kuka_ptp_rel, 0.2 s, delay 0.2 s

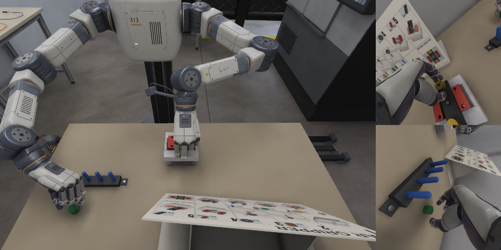R joints 76 28 -77 49 111 -49 -97, 776 -177 41, 57 0 -82, 0 100 0, 24, tips 15 20 125, 15 73 126, 6 44 74, -10 40 66, -21 39 60. L joints 84 40 -84 100 53 -75 65, 622 143 93, 0 -1 -100, -100 -1 0, 29, tips 15 -25 124, 24 -68 125, 6 -69 125, -10 -41 63, -22 -39 58. Torso joints 621. Camera 980 152 607, -67 2 -74, 2 100 1

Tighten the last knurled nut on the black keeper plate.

R: PTP_REL {A1 -0.12, A2 0.01, A3 -0.01, A4 0.06, A5 -0.03, A6 0.13, A7 -0.03}
R: GRIP(23.8)
L: PTP_REL {A1 0.63, A2 -6.93, A3 -0.90, A4 -7.79, A5 2.27, A6 -12.38, A7 18.29}
L: GRIP(23.3)
L: SET_thumb({thumb_x 0.0, thumb_y -5.8, thumb_z -0.1})
L: SET_index({index_x 0.0, index_y 4.1, index_z 0.0})
L: SET_middle({middle_x 0.0, middle_y 5.1, middle_z 0.0})
SET_torso({t1 1.5})
